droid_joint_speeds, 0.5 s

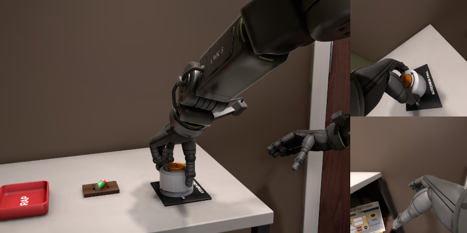R joints -32 3 -24 123 -46 -33 100, 382 -65 828, 59 53 -60, 73 -68 12, 81, tips 13 -10 103, 18 89 104, 3 90 105, -11 90 102, -24 88 86. L joints 102 66 -130 109 66 -27 30, 501 274 894, -2 0 -100, -88 47 2, 54, tips 12 -7 104, 20 -74 105, 5 -74 105, -8 -34 49, -18 -33 44. Torso joints 746. Base. Camera 174 963 1207, 42 -87 -26, -90 -43 -2

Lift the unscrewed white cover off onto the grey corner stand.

[0.00, 0.00, 0.00, 0.00, 0.01, 0.00, 0.00, 0.00, 0.000, 0.000, 0.000, 0.000, 0.000, 0.000, 0.000, 0.000, 0.000, 0.000, 0.000, 0.000, 0.000, 0.000, 0.000, -0.38, -0.34, 0.46, 0.13, -0.50, -1.52, 2.15, 0.51, 0.000, 0.000, 0.000, 0.000, 0.000, 0.000, 0.000, 0.000, 0.000, 0.000, -0.001, -0.003, -0.001, -0.002, -0.001, 0.000, 0.000, 0.000, 0.000]
